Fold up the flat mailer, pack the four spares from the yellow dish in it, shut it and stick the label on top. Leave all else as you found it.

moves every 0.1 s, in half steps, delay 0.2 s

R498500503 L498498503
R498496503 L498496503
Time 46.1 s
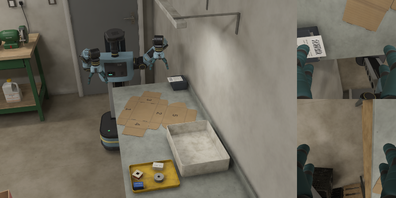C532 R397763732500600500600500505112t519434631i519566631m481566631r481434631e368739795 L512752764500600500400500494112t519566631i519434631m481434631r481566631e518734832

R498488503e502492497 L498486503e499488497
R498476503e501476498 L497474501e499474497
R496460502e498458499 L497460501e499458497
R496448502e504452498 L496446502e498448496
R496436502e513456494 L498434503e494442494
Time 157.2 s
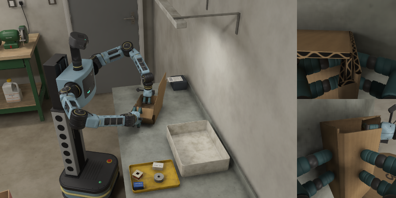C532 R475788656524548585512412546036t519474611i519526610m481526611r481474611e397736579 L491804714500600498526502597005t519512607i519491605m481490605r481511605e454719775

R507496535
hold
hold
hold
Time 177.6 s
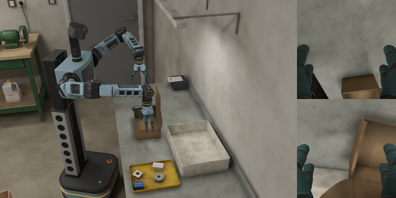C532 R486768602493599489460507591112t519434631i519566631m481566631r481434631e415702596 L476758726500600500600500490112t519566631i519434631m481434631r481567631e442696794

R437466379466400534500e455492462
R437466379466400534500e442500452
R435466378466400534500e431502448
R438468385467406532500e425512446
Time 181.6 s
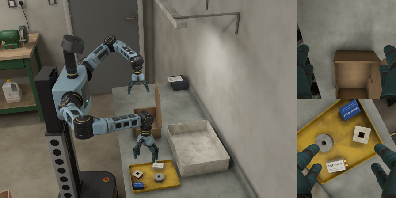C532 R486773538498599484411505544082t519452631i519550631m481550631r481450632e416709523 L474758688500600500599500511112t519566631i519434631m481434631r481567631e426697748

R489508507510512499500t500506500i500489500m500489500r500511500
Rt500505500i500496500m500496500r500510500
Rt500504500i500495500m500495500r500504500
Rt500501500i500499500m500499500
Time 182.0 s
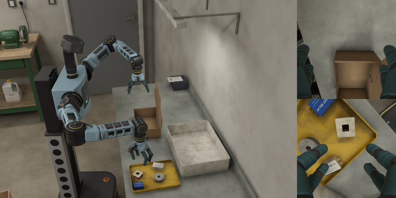C532 R481778541500600500422500562057t519463631i519537631m481537631r481462632e408715519 L474758688500600500599500511112t519566631i519434631m481434631r481567631e426697748

Rt500504499i500492499m500492499r500506499
R494512494i500494499m500494499r500505499
R489538487t500501500i500498500m500498500r500502500
R485564482t500496500i500504500m500504500r500496500
R487580483i500506500m500506500r500495500
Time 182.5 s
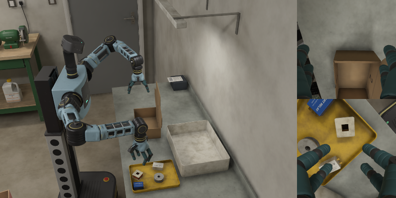C532 R481778541500600500422500562047t519468631i519531631m481531631r481468631e408715519 L474758688500600500599500511112t519566631i519434631m481434631r481567631e426697748

R490580489t500496500
R493570496
R496554500
R497540501
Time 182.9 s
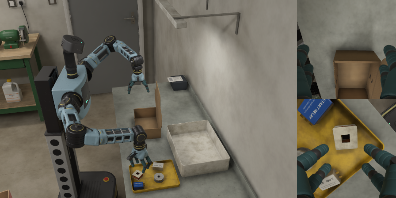C532 R479790538499600500422499562055t519464631i519535631m481535631r481465631e408718518 L474758688500600500599500511112t519566631i519434631m481434631r481567631e426697748

R497526501
hold
hold
hold
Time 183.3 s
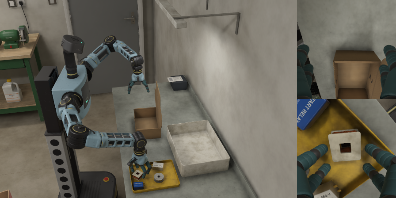C532 R479798538499600500422500562057t519463631i519536631m481536631r481464631e409719519 L474758688500600500599500511112t519566631i519434631m481434631r481567631e426697748

hold
R499498502t500512500i500488500m500488500r500511500
Rt500504500i500494500m500493500r500506500
Rt500503500m500497500r500504500
Rt500505500i500495500m500495500r500505500
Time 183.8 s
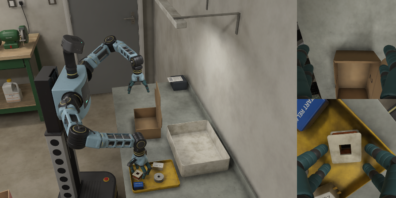C532 R479799538500600500422500562052t519466631i519534631m481534631r481466631e409719519 L474758688500600500599500511112t519566631i519434631m481434631r481567631e426697748

Rt500505500
Rt500505500i500495500r500505500
Rt500504499i500493499m500494499r500507499
Rt500510497i500484495m500486495r500515495
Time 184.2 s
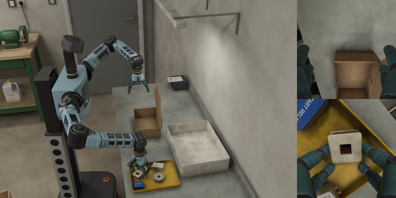C532 R479799538500600500422500562038t519473631i519527631m481527631r481473631e409719519 L474758688500600500599500511112t519566631i519434631m481434631r481567631e426697748

Rt500515495i500476492m500479492r500521492
Rt500513496i500480493m500485495r500515494
R497492501t500512497i500481494m500493498r500506498
R497480501t500509499i500485497m500504503r500496503
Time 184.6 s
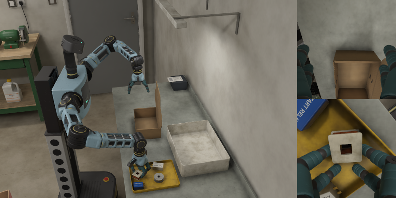C532 R479799538500600500422500562034t519475630i519525631m481511626r481490626e409719519 L474758688500600500599500511112t519566631i519434631m481434631r481567631e426697748

R498444503t500507499i500489498m500508504r500492504 L495502509
R498390503t500505499i500491498m500510504r500491504 L487506522
R500354523500512500500t500504499i500493498m500508502r500492502 L481510535
R500350556500532500500t500503500i500494499m500507502r500493502 L477512542
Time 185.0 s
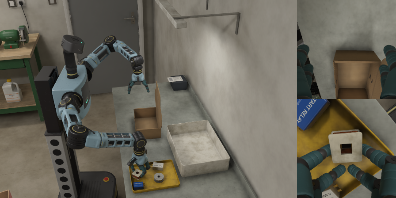C532 R479794538500600500422500562035t519475631i519526631m481512628r481488628e407718518 L474758689500600500599500511112t519566631i519434631m481434631r481567631e425697749

R499380599500560500500t500503500i500495499m500505501r500495501 L478514545500502500500
R503426641500588500500t500503500i500496499m500504501r500496501e555458528 L480514546
R504464670500608500500t500503499e577454543 L482512538
R503488683502618501500t500502499m500502500r500497500e589456555
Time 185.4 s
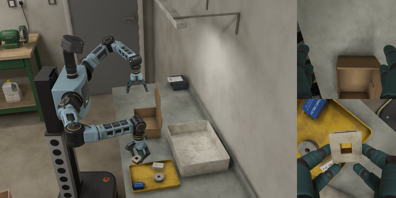C532 R479772548501600500436500577037t519474631i519526631m481520630r481480630e410714519 L471760695501600500599499510112t519566631i519434631m481434631r481567631e420700754

R502496689502602501500i500496499m500502500e597460569
R499498690502570501500t500504500i500493499m500499500r500501500e603460586 L496500502
R499498690502536501500t500507499i500489498m500494499r500507499
R499498690t500510498i500484496m500489497r500512497
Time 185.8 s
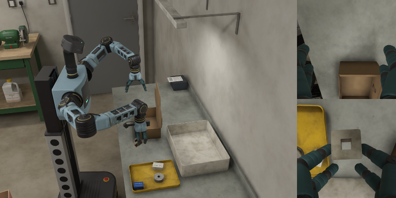C532 R481769577500600499493501600037t519473631i519527631m481523630r481478630e425706530 L469762699500600500600500510112t519566631i519434631m481434631r481567631e418702756

R501498691t500509498i500487497m500493498r500507498
R501500691t500506499i500490498m500499500r500501500
R502498689t500505499i500492498m500504501r500495501
R502498689t500504499i500494499m500506502r500494502e557498655
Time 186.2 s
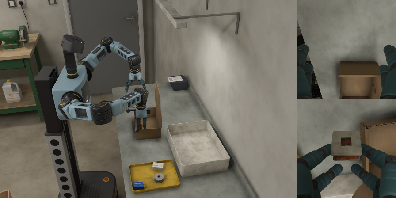C532 R481769605500600498503502600035t519474631i519526631m481515628r481486628e437703544 L469762699500600500600500510112t519566631i519434631m481434631r481567631e418701756

R502512682t500503499i500495498m500505501r500494501e544508658
R500538669i500496499m500504501
R499580632t500502500m500503501r500497501
R497626580i500496499m500503501r500498501
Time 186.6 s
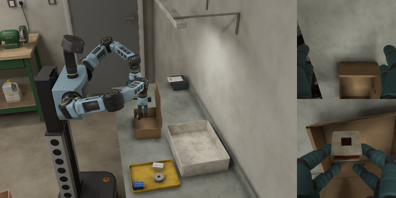C532 R483769636499600499503502600036t519474631i519526632m481519630r481481630e448702569 L469762700500600500600500510112t519566631i519434631m481434631r481567631e418702756

R497640533t500503499i500495499m500501500
R496620507t500503499m500501500
R497582498i500496499
R496552500i500495499
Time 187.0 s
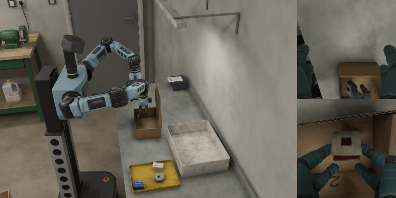C532 R483789653499600499503501600037t519474631i519527631m481522631r481478631e452714587 L469762700500600500600500510112t519566631i519434631m481434631r481567631e418702756

R496530500t500504499i500493498m500498499r500502499
R497518501t500505499i500492498m500497499r500503499
Ri500492498m500496499r500504499
Rt500507499i500491498m500495499r500505499
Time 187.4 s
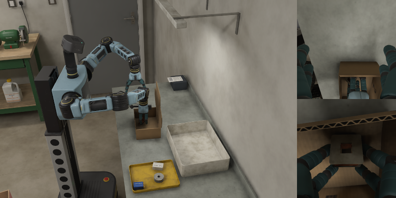C532 R483798653500600499503501600036t519474631i519526631m481522630r481479630e452717588 L469762700500600500600500510112t519566631i519434631m481434631r481567631e418702756

hold
Rt500506499i500492499m500499500r500501500 L498498499
R497500498t500504499i500494499m500503500r500498500
R494498499500498500500i500496500m500504501r500496501
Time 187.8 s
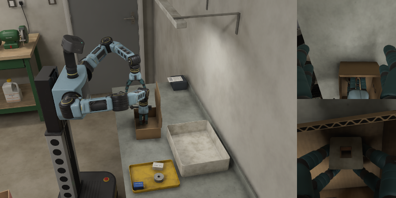C532 R483799653500600500503500600035t518474631i519525631m481517629r481483630e452718588 L469762700500600500600500510112t519566631i519434631m481434631r481567631e418702756

R488494500500494500500t500503500m500504501r500496501
R478494501500486500500
R471496502501480498500t500504499i500493499m500499500r500501500
R472498500501480498500i500494499m500499500r500500499
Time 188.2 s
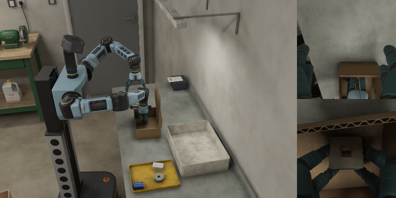C532 R482798653499600499501501600037t518474631i519526631m481521630r481480630e452717588 L469762700500600500600500510112t519566631i519434631m481434631r481567631e418702756

R479500499500486500500t500503499i500495499m500501500r500499500
Ri500496499
Ri500495499
Rt500504499i500493498m500499500r500501500
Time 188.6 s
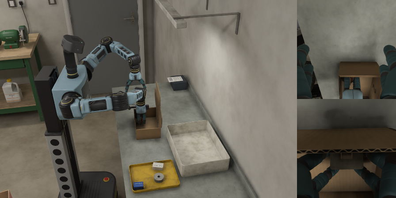C532 R478798654500600500491500600036t518474631i519526632m481521630r481479630e452716587 L469762700500600500600500510112t519566631i519434631m481434631r481567631e418702756

R498500499t500505499i500491498m500497499r500503499
Rt500506499m500496499
hold
Rt500503499i500496499m500499500r500501500
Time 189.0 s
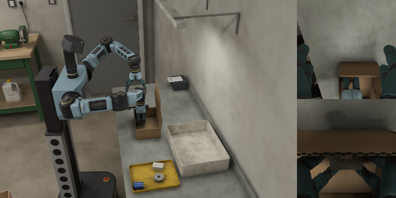C532 R478798654500600499490501600036t518474631i519526631m481520630r481481630e452717587 L469762700500600500600500510112t519566631i519434631m481434631r481567631e418702756

Rt500499500i500501500m500502501r500499501
Rt500498500i500502500m500504501r500496501
Rt500496500i500504500m500506500r500494500
Rt500491500i500509500m500513500r500486500
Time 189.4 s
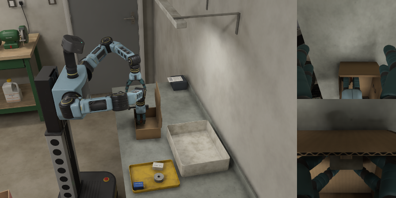C532 R478798654500600499490501600039t518472631i519527631m481520630r481480630e452717587 L469762700500600500600500510112t519566631i519434631m481434631r481567631e418702756

Rt500493500i500507500m500512501
Rt500496500r500491501
hold
hold
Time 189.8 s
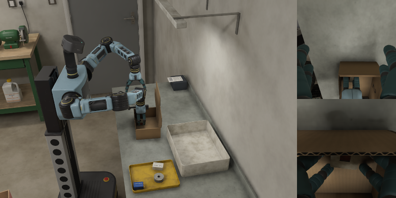C532 R478799654500600499490501600052t518465631i519533631m481531631r481468630e452717587 L469762700500600500600500510112t519566631i519434631m481434631r481567631e418702756

Rm500502500
hold
hold
R497500498
hold
hold
Rm500501500
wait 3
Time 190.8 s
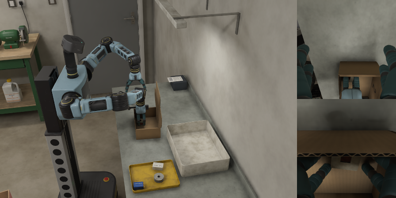C532 R478799654500600499490500600053t518465631i519535631m481534631r481465631e452717587 L469762700500600500600500510112t519566631i519434631m481434631r481567631e418702756

hold
R498500496
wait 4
R499486497t500497500i500503500m500503500r500497500
R499464497
R499416497i500503500m500503500r500497500
R498372492
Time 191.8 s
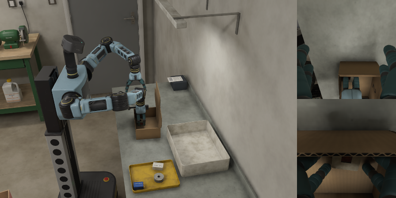C532 R478797654500600499490501600057t518463631i519536631m481536631r481464631e452716586 L469762700500600500600500510112t519566631i519434631m481434631r481567631e418702756

R500352468
R504360435
R508404388 L498498496500500500500
R513450352
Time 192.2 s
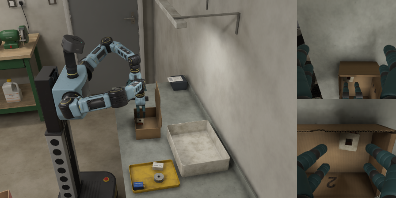C532 R478775650500600500490500600059t518462631i519538631m481538631r481462631e450705580 L469762700500600500600500510112t519566631i519434631m481434631r481567631e418702756

R515484328
R516498319
R515500316
R514502318e431510376
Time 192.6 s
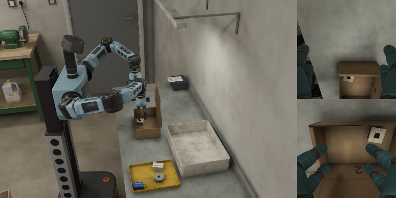C532 R481769624500600500490500600059t518462631i519538631m481538631r481462631e445702557 L469762699500600500600500510112t519566631i519434631m481434631r481567631e418702756

R517502317
R521504319499498502500
R530508320499490502500
R539514323498482499500
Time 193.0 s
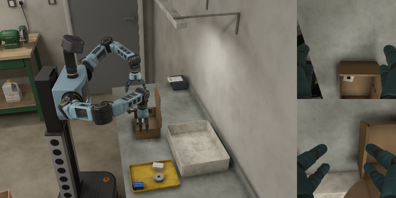C532 R484769598500600501490499600059t518462631i519538631m481538631r481462631e436704542 L469762699500600500600500510112t519566631i519434631m481434631r481567631e418702756

R550520325498470499500
R558524330496464500500e478520478
R565526331496460500500
R568526333497458498500
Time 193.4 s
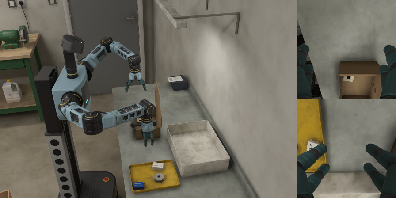C532 R491772569500600502479498598059t518462631i519538631m481538631r481462631e426709530 L469762699500600500600500510112t519566631i519434631m481434631r481567631e418702756

R568528333498458499500
R563526342497460498500
R544518386497470498500
R522510439
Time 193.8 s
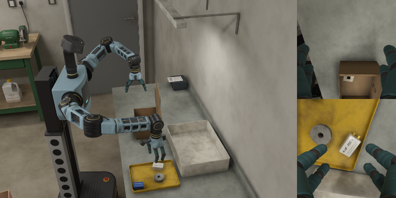C532 R504777538499600502454498589059t518462631i519538631m481538631r481462631e428713531 L469762699500600500600500510112t519566631i519434631m481434631r481567631e418702756

hold
hold
hold
hold
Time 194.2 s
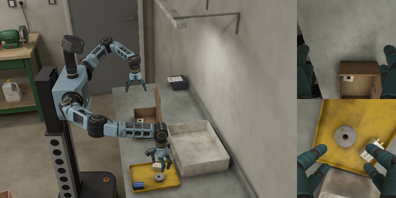C532 R507778530500600501447499585059t518462631i519538631m481538631r481462631e430715532 L469762699500600500600500510112t519566631i519434631m481434631r481567631e418702756

hold
hold
R499498502
hold
R498498503
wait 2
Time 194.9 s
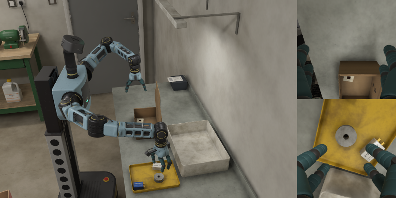C532 R507778530500600500447500585059t518462631i519538631m481538631r481462631e430715532 L469762699500600500600500510112t519566631i519434631m481434631r481567631e418702756

hold
R490526494500498500500
R481552489500494500500
R480578486
R484582491
